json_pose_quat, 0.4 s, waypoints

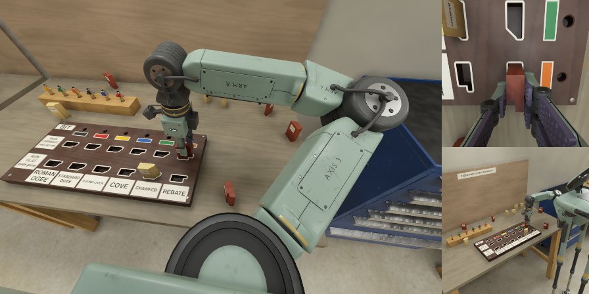R 520 166 77, 0 5 -100, 100 2 0, 18. Base. Head 9 52. Camera 231 11 470, 61 9 -78, 15 -99 0
{"arm": {"position": [0.520, 0.166, 0.077], "rotation": [0.016, -0.701, -0.712, -0.017], "gripper": 0.018}, "base": [0.000, 0.000, 0.000], "head": [0.150, 0.900]}

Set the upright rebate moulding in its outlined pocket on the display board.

{"arm": {"position": [0.520, 0.166, 0.070], "gripper": 0.000}}
